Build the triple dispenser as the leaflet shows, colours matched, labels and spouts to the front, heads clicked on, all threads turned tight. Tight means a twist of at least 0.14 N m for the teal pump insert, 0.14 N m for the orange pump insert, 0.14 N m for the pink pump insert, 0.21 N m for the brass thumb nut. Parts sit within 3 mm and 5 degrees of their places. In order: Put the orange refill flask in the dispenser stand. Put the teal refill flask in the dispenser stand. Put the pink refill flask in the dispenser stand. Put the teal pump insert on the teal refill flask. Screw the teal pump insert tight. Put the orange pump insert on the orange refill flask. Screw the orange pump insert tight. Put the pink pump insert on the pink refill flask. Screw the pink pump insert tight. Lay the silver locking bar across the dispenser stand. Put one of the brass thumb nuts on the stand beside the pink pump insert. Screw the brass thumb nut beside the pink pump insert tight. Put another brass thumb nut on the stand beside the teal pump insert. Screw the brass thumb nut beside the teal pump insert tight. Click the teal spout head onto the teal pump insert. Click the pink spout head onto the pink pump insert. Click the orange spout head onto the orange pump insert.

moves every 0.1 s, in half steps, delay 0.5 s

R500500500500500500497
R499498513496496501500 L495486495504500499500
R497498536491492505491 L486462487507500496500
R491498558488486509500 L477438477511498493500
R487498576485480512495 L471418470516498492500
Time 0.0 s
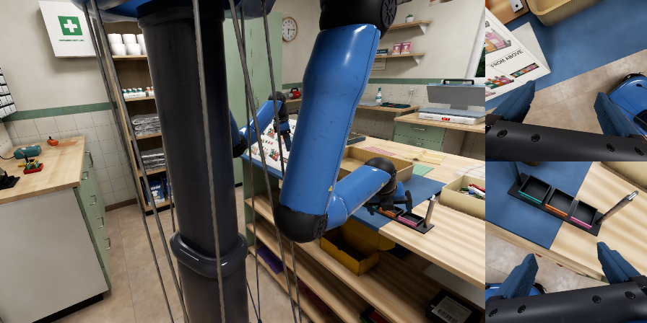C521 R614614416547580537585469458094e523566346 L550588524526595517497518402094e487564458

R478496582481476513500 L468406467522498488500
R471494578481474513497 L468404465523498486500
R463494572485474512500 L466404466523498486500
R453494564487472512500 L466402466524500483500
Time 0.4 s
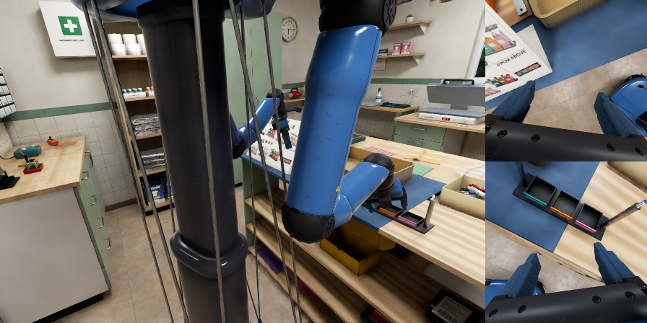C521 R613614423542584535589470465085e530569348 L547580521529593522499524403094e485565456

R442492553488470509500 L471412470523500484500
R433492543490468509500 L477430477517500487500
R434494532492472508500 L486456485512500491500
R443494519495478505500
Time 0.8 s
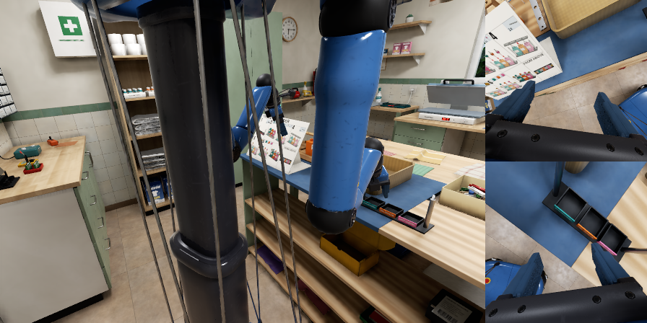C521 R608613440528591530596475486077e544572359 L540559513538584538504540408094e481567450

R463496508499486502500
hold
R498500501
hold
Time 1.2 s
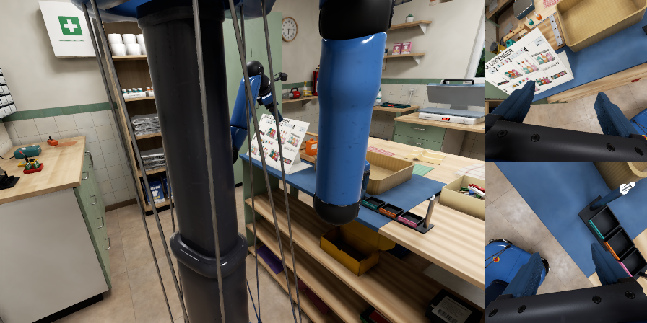C521 R594612450515595527598481510077e548572365 L535544508546574549508552415094e479568448

hold
B501501499
B504504498
B508509495
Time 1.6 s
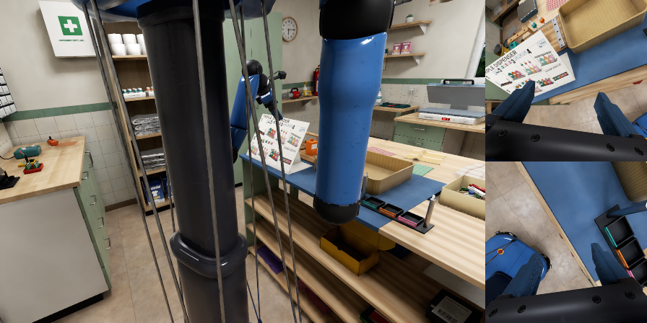C521 R589611452513595527597482516077e548572365 L535544508546574550509552415094e479568448

B512513492
B516517490
L500502506 B519521488
B523524486
B526527484
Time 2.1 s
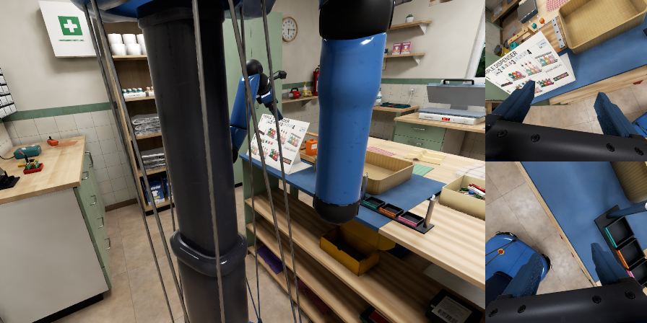C521 R589611453513595527597482515077e548572367 L536543510546573550508552415094e479568451

B529530482
B531533480
B534536479
B536538478
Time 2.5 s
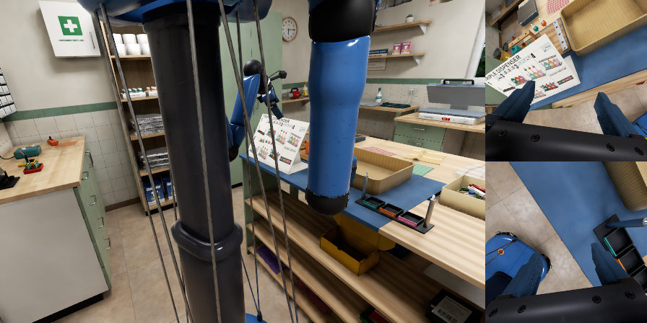C521 R590611462514595526598482512077e545572377 L538544521548574548505552415094e480568463

B538539476
B539540476
B539542475
B540542475
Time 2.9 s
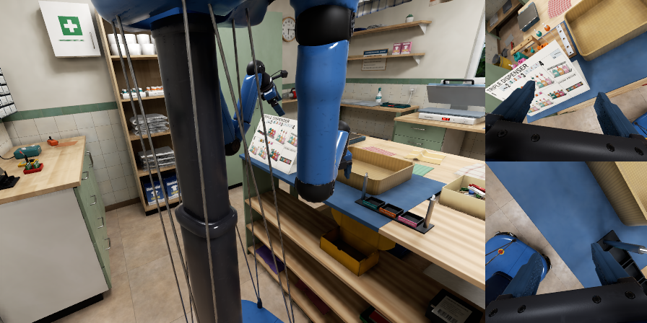C521 R591611475516595526598482506077e542572394 L544543537551573545500552415094e482568484

B540542475
B540541475
B539541475
B538540477
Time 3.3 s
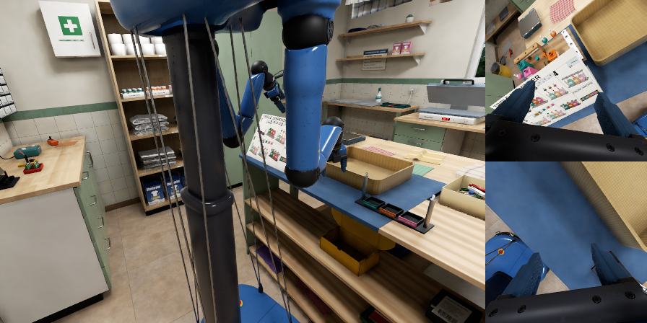C521 R594611493517595524598482499077e539572415 L552544558554574541493552415094e486568509

B536538478
R499500498 B535536478
B532533480
B529531482
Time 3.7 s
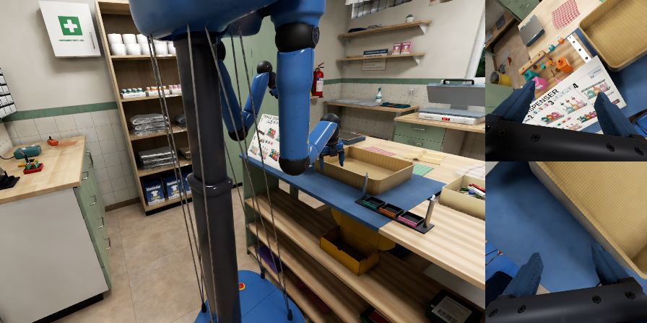C521 R599611510519595523598482491077e538572436 L561544578557574536487552416094e492568534

B526528483
B523525485
B520521488
B516517490
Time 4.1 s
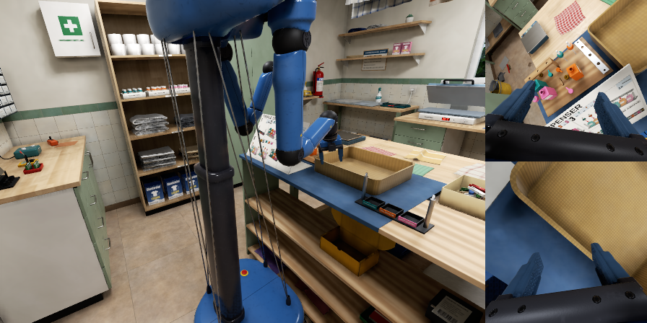C521 R604611525521595521597482485077e538572455 L571544596559574532481552417094e499568556

B513513492
B509509494
B505505497
hold
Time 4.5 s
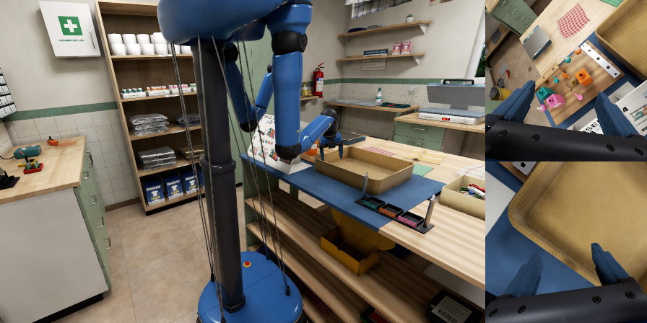C521 R608611535522595520596482480077e539572468 L579544607561574529477552418094e505568571

hold
R504496522500494500500
R510496553499488498500
R514494583501482496500
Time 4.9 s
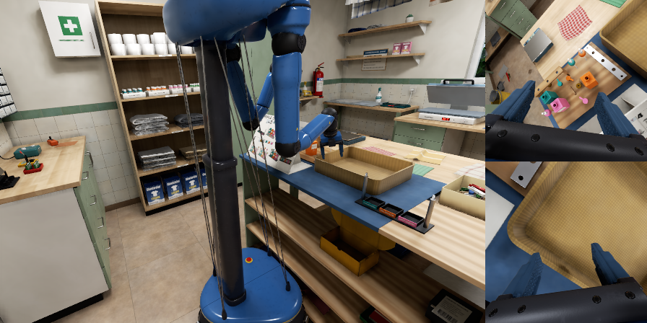C521 R610611538522596520596482478077e540572473 L582544611561574528476552418094e507568576

R515494604501476496500
R513492610501474496500
R508490608501472496500
R502490607500470494500
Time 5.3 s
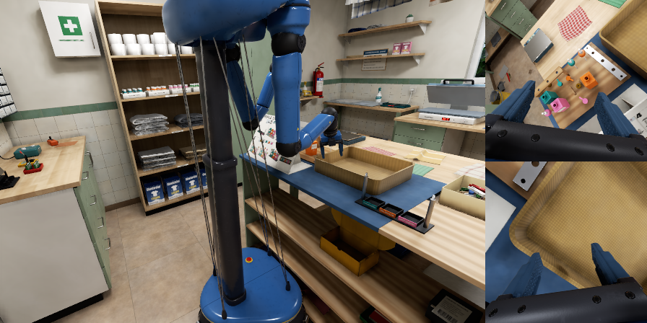C521 R611611543522595521597482483077e543572476 L581543610562573529476552418094e507568576

R495490607500470494500
R489488606500468494500
R483488606500466492500
R475490602500464492500
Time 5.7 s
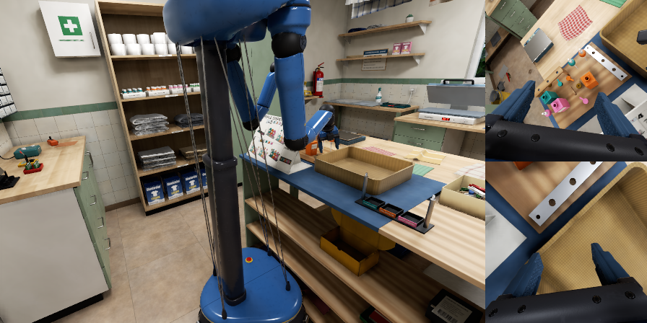C521 R614610567520595525598479502077e553569490 L582544611561574529476552418094e507568576

R471490595500464492500
R467488585499464490500
R462488574499464490500
R459488556497466490500
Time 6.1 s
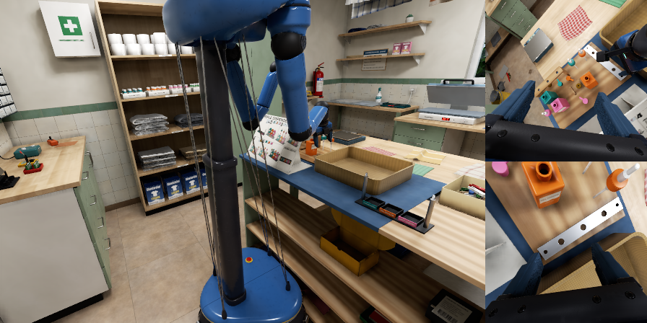C521 R612607591519594529593473526077e559563506 L582544611561574529476552418094e507568576

R470492535498476492500
R487496512
hold
hold
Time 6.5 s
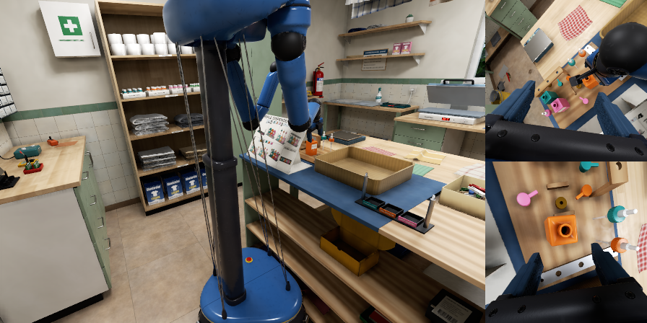C521 R605605610517593533580468550077e561557518 L582544611561574529476552418094e507568576

hold
hold
hold
L488500518500494500500
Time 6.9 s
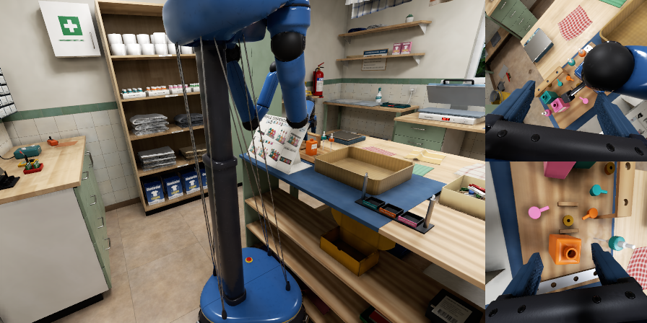C521 R600604615517593534573466559077e560555521 L582544611561574528476552418094e507568576

R500500500 L476500535500488500500
L464500551500484500500
L455498564500480500500
L453498571500478500500
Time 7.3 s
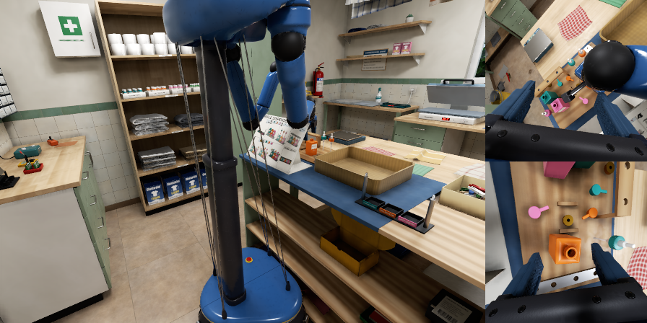C521 R601604614516593534573466559077e560555521 L582544611561574529476552418094e507568576

L454500568501478502500
L461500556501480502500
R502498499500498500500 L472500541502484499500
R505498495498492499500 L485498523
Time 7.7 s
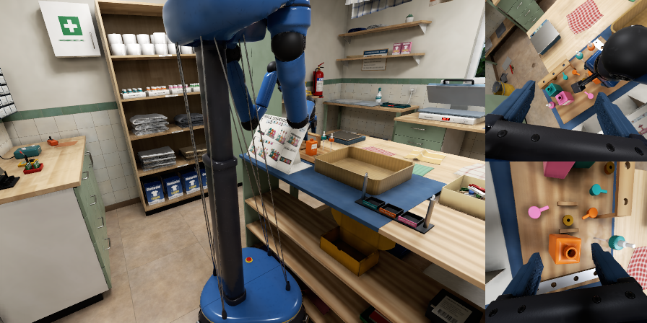C521 R601604614516593534573466559077e560555521 L574544622558574535486552416094e505569579

R508498490493484498500
R511496487491478496500
R514494484488472495500
R516494481486470495500
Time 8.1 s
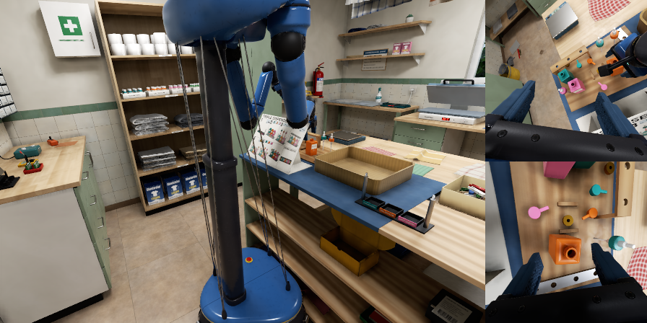C521 R601604615516593534573466559077e560555521 L566544634552574543498552415094e503568581

R516494481486468495500
R514496482486468495500
R514494482486468495500
R516494481487468497500
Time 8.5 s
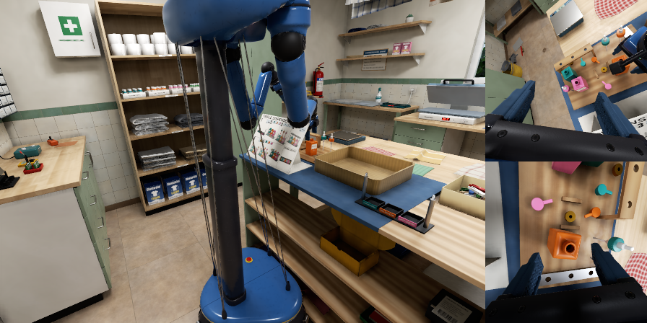C521 R603603612514594530561468572077e562554522 L565544635552573544499552415094e503568582

R516496481489470497500
R516496481489468497500
R516494481487468499500
R516492481487468499500
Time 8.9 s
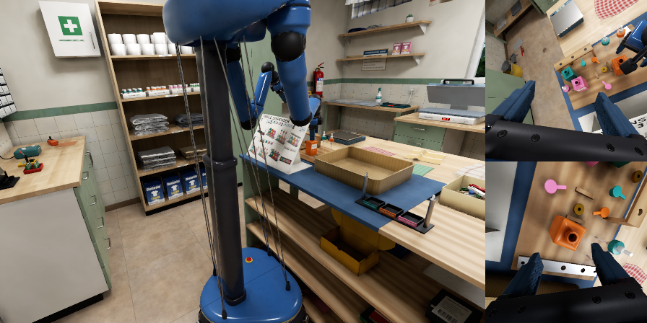C521 R606602608511597523540475588077e564553523 L565544635552573544499552415094e503568582

R514494482489470499500
R512496484492474500500
R510496489494480500500
R505498495
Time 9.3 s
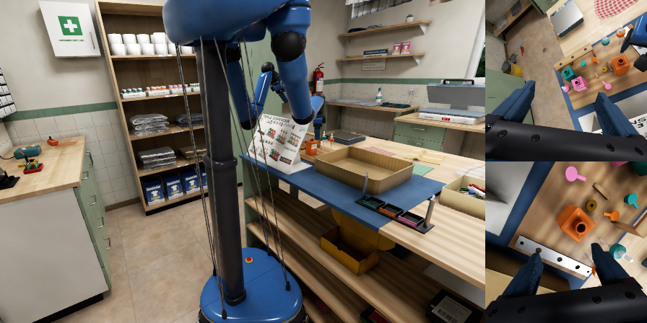C521 R610601604507598516517483597077e567551524 L565544635552573544499552415094e503568582

R501500498498498501500
hold
hold
B500501500
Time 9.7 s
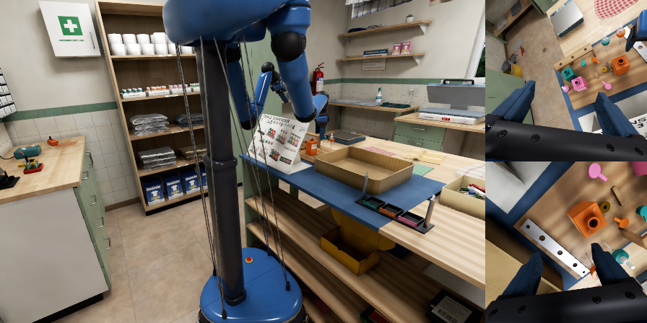C521 R613600600505599511497489599077e570549525 L566544635552573544499552415094e503568582

B501508500
B501520500
B501532501
B502540501
B502542501
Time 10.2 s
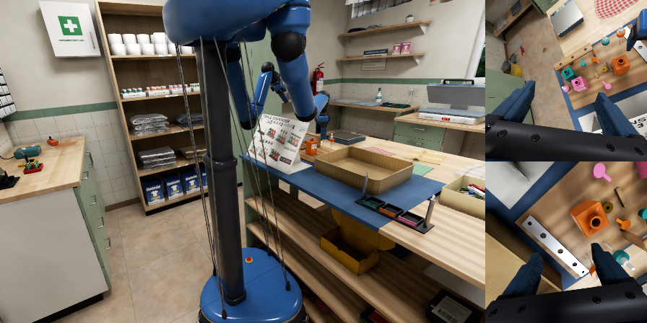C521 R613600600505599510496490599077e570549525 L565544635552573544499552415094e503568582

B501537501
B501527501
B501514500
hold
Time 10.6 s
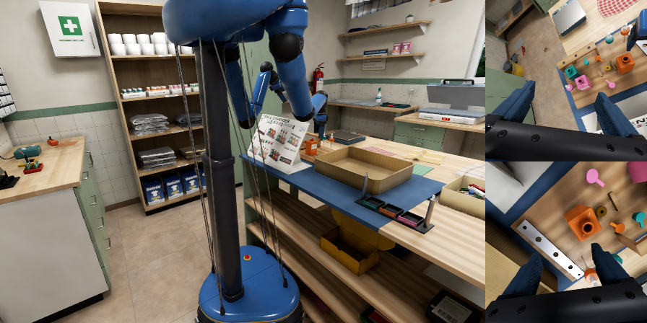C521 R609600608504599511496489599077e564549536 L561543642551573545499553415094e497568593

hold
L504498491
hold
hold
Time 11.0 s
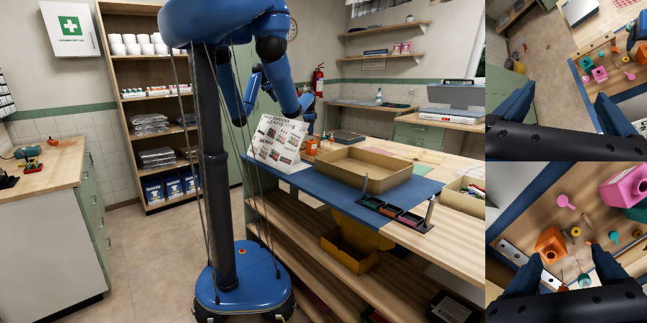C521 R600601625505599510495491599077e558549548 L552544660552573544499552414094e491568604

hold
hold
hold
hold
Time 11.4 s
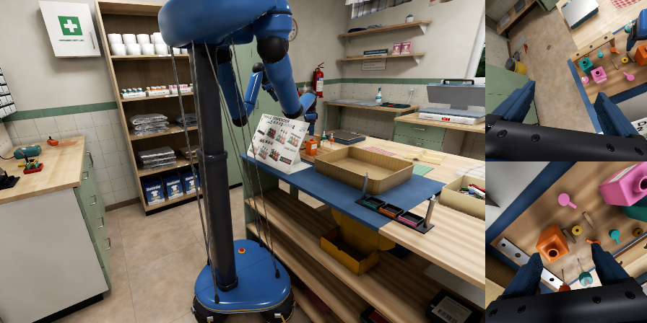C521 R602600621504599511496489599077e558549547 L554543655551573545499553415094e491568603

R504502491498492501500
R505506488496484501500
R507510488492476500500
R510514483490470501500
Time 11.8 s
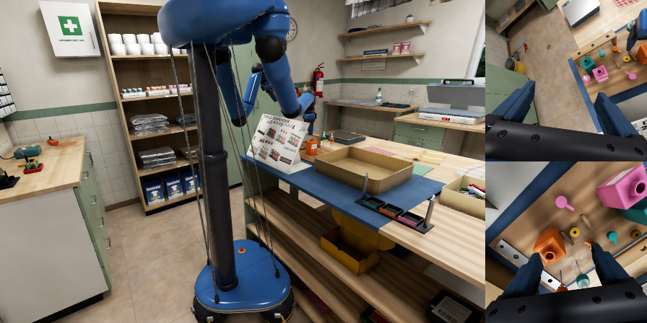C521 R600601623505599510495490599077e558549548 L553544658552573544499552415094e491568604

R513514478490468503500
R512514476492470502500
R511510480492474502500
R509508485494480502500
